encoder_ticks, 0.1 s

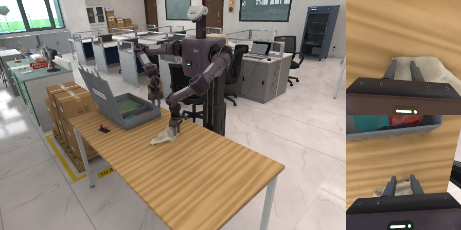R joints 90 49 -114 122 -69 -13 71, 354 -182 972, 0 0 -100, -100 0 0, 35. L joints 69 12 -118 91 -58 -21 91, 336 22 820, -1 0 -100, 97 22 -1, 35. Torso joints 866. Base. Camera 1232 1124 1674, -56 -70 -44, -77 64 -5
3071,2606,751,3441,1259,1901,2858,35,2830,2185,707,3078,1389,1810,3078,35,866,0,0,2048

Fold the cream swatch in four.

3071,2606,751,3440,1259,1901,2857,35,2828,2182,706,3073,1390,1810,3077,35,866,0,0,2048
